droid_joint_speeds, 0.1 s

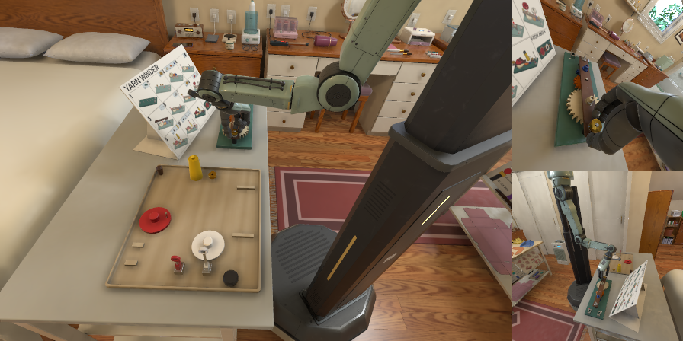R joints -50 7 80 -35 -100 107, 434 233 77, -1 0 -100, 50 -86 0, 33, tips 19 30 149, 31 82 150, 9 82 150, -13 49 80. Torso joints 793. Base. Camera -282 526 630, 62 -35 -70, -45 -89 5

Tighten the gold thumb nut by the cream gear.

[0.00, 0.02, -0.04, 0.00, 0.01, 0.00, 0.79, 0.000, 0.011, 0.000, 0.000, 0.000, 0.000, 0.000, -0.012, 0.000, 0.000, 0.000, 0.000, 0.000, 0.000, 0.000, 0.00]
